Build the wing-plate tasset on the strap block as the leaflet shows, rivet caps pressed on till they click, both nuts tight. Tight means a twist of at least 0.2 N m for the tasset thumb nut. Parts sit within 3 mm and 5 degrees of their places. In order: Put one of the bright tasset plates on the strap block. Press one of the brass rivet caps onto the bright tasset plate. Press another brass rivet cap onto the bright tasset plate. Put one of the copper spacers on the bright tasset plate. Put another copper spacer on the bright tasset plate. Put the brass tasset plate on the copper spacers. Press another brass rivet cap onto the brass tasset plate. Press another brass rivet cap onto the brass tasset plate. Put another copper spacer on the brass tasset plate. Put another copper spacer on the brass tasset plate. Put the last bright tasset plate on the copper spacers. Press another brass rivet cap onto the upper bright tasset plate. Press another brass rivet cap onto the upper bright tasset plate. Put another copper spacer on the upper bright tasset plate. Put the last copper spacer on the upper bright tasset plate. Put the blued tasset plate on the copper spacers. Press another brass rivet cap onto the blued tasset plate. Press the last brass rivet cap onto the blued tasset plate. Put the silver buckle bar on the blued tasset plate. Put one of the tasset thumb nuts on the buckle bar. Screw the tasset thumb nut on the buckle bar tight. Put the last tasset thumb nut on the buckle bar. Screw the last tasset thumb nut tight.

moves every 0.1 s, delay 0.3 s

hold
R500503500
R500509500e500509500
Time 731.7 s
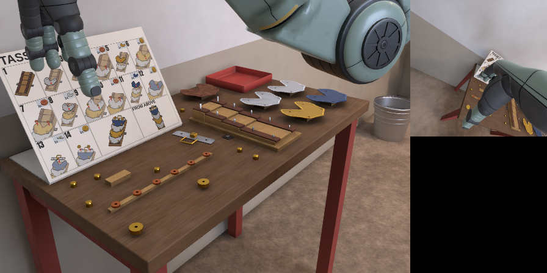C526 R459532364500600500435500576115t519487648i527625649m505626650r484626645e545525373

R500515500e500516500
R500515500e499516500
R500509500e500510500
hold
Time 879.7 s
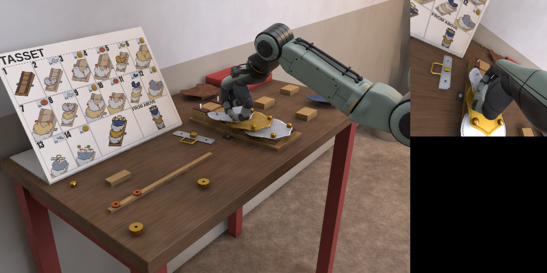C526 R521608501500600500452500588000t522541629i524568631m508554575r487551568e605577428

R500509500t501508496i501492496m500500501
R500508499t502510496i502491496
Rt502511496
R500505499t502512495i502490495
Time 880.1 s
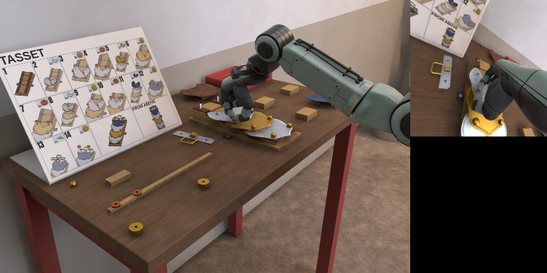C526 R521608502499600500452499588001t522540629i525567630m508554575r487551568e605576428

R500502499t502513495i502489495
R500500499
R500498499
R499498499
R499498499
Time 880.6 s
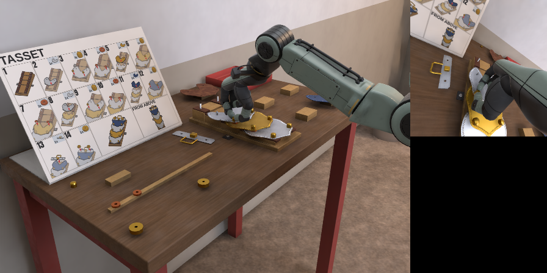C526 R521608502500600500452500588001t523541629i525567631m508554576r487551568e605577428

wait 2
Rt500506497i500494497
Rt500499500i500499500
Ri500501500
hold
Rt500498500i500502500
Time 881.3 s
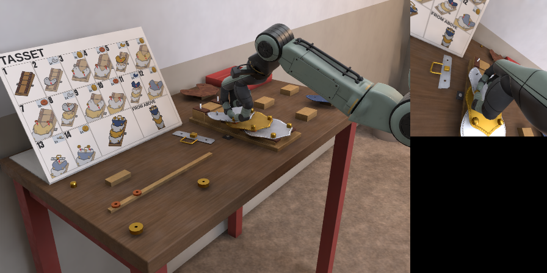C526 R521608502500600500452500588000t523541630i525568632m508554576r487551568e605577428

Rt500498500i500502500
Rt500495500i499506500m500499504r500498504
Rt500493499i499508499m500498508r500499506
Rt500495500i498507499m500498509r500499506
Rt500498499m500500507r500499507
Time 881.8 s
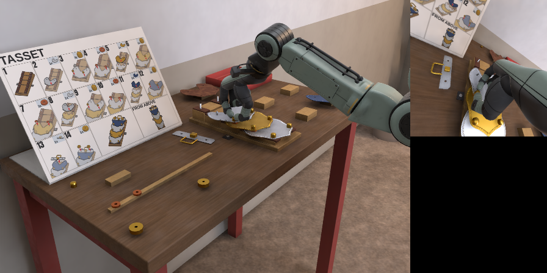C526 R521607501500600500452500587004t523539630i526570632m508554576r487551568e605577428

Rm500501505
Rt500501500m500501504r500499504
R500499500
hold
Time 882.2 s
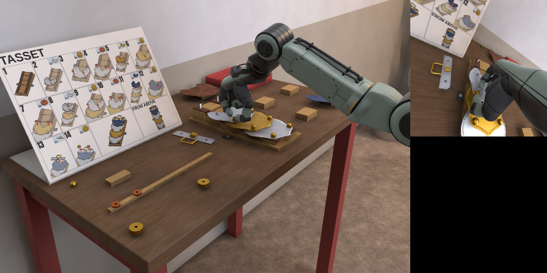C526 R521607501500600500452500588012t523534629i524578631m508552586r487549576e605577428

R500499500r500500501
R500499500
R499496499
R498490497
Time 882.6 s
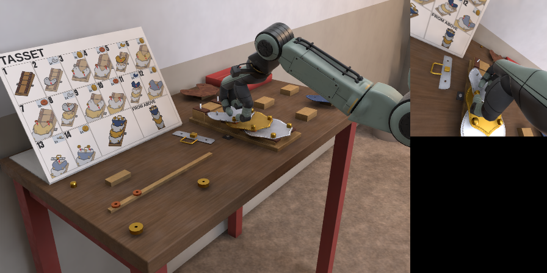C526 R521607501500600500452500588012t523534629i523578631m508553589r487549579e605577428

R491489488
R481492473
R473497462t500498500i500502500
R470501458
